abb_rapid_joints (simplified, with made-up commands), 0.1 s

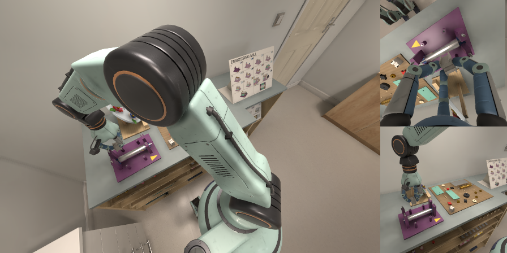R joints -39 30 89 -4 58 6, 416 339 177, -2 -1 -100, 82 57 -2, 21, tips 0 -14 147, 25 14 148, -12 7 147. Torso joints 309. Base. Camera 33 176 691, 50 -27 -82, -47 -88 0
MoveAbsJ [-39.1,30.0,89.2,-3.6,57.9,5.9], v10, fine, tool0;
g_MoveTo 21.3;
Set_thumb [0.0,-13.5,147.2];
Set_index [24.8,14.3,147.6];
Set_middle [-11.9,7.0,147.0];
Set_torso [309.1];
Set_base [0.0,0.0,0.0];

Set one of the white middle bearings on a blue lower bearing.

MoveAbsJ [-42.5,34.5,82.3,-3.3,60.1,9.0], v300, fine, tool0;
g_MoveTo 6.3;
Set_thumb [0.0,-12.6,146.7];
Set_index [18.7,11.0,145.5];
Set_middle [-8.5,8.0,146.1];
